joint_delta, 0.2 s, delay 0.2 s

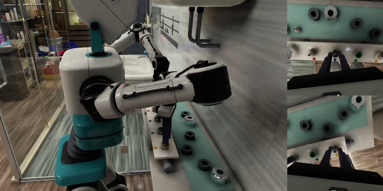R joints 114 37 -113 133 -82 71 -56, 307 -127 92, 1 0 -100, -54 -84 -1, 29. L joints 115 28 -115 122 103 -68 87, 348 93 92, 0 0 -100, 1 -100 0, 29. Torso joints 345. Base. Camera 40 -802 614, 22 88 -41, 97 -25 -1

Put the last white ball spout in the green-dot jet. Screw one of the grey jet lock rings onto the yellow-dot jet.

R511525507484520518438534 L524518505494530484469500 T501 B500500500
